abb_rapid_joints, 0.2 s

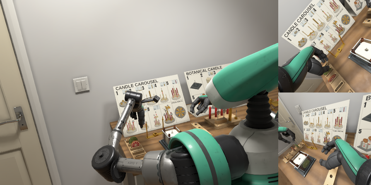R joints 51 40 -26 90 85 -63 28, 597 -131 993, -14 76 -64, 98 18 1, 24, tips 15 27 124, 24 66 126, 7 67 125, -10 40 66, -22 39 60. L joints 74 43 -51 93 60 -77 20, 616 173 989, 1 -1 -100, -94 33 -1, 17, tips 15 -31 125, 24 -63 126, 7 -63 126, -10 -40 66, -21 -39 60. Torso joints 226. Base. Camera -393 475 1561, 89 -27 -35, -32 -94 -9
T_ROB_R: MoveAbsJ [51.0,40.1,-26.1,90.3,85.1,-63.3,28.0], vmax, fine, tool0;
T_ROB_R: g_MoveTo 24.5;
T_ROB_R: Set_thumb [15.4,27.2,124.1];
T_ROB_R: Set_index [23.5,66.4,125.6];
T_ROB_R: Set_middle [6.5,66.9,125.0];
T_ROB_R: Set_ring [-9.7,40.1,66.1];
T_ROB_R: Set_little [-21.6,38.6,59.9];
T_ROB_L: MoveAbsJ [74.4,42.9,-50.7,92.8,60.0,-76.5,20.1], vmax, fine, tool0;
T_ROB_L: g_MoveTo 16.7;
T_ROB_L: Set_thumb [15.1,-31.1,124.9];
T_ROB_L: Set_index [24.1,-62.8,125.9];
T_ROB_L: Set_middle [6.7,-62.8,125.6];
T_ROB_L: Set_ring [-9.6,-39.9,65.7];
T_ROB_L: Set_little [-21.5,-39.1,59.6];
Set_torso [226.2];
Set_base [0.0,0.0,0.0];

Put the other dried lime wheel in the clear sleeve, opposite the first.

T_ROB_R: MoveAbsJ [51.0,40.1,-26.1,90.2,85.1,-63.3,28.0], vmax, fine, tool0;
T_ROB_R: g_MoveTo 24.6;
T_ROB_R: Set_thumb [15.4,27.0,124.2];
T_ROB_R: Set_index [23.5,66.2,125.5];
T_ROB_R: Set_middle [6.5,67.2,124.8];
T_ROB_R: Set_ring [-9.7,40.6,65.8];
T_ROB_R: Set_little [-21.0,38.6,59.3];
T_ROB_L: MoveAbsJ [73.5,43.9,-51.3,92.4,54.5,-77.3,27.8], vmax, fine, tool0;
T_ROB_L: g_MoveTo 16.8;
T_ROB_L: Set_thumb [15.2,-30.6,124.8];
T_ROB_L: Set_index [24.0,-62.9,125.9];
T_ROB_L: Set_middle [6.6,-62.8,125.6];
T_ROB_L: Set_ring [-9.7,-39.8,65.6];
T_ROB_L: Set_little [-21.5,-39.1,59.5];
Set_base [0.1,0.1,0.0];
